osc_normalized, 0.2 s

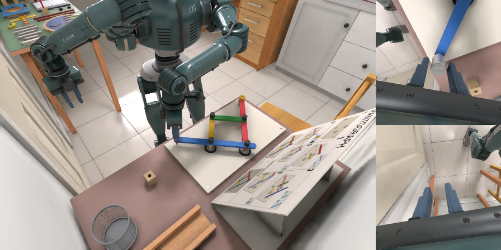R 209 -454 122, 0 0 -100, -37 93 0, 26. L 462 -154 84, 0 0 -100, 94 -35 0, 36. Base. Camera 903 -300 634, -61 26 -75, 40 92 0

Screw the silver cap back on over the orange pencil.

[0.000, 0.000, 0.000, 0.000, 0.000, 0.000, 0.53, 0.000, 0.000, 0.000, -0.001, 0.001, 0.659, 0.34, 0.000, 0.000, 0.000]
